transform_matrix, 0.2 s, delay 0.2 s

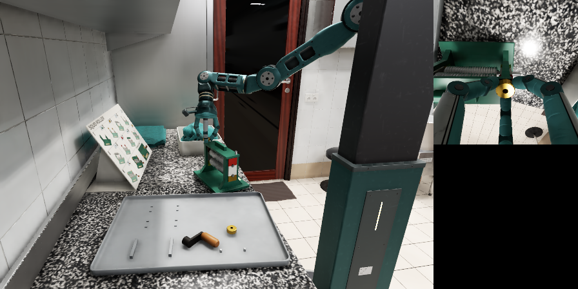R 278 477 1008, 0 -1 -100, 99 -17 0, 24, tips 0 -21 152, 17 10 151, -18 10 152. Base. Camera -788 594 1358, 93 -14 -33, -15 -99 1
matrix: 0.167 0.986 0.001 0.278 0.986 -0.167 -0.008 0.477 -0.007 0.002 -1.000 1.008; gripper: 0.024; thumb: 0.000 -0.021 0.152; index: 0.017 0.010 0.151; middle: -0.018 0.010 0.152
base: 0.000 0.000 0.000

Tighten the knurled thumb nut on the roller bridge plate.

matrix: 0.803 0.596 -0.001 0.278 0.596 -0.803 -0.004 0.476 -0.004 0.003 -1.000 1.007; gripper: 0.009; thumb: 0.000 -0.009 0.147; index: 0.003 0.001 0.144; middle: -0.003 0.002 0.144
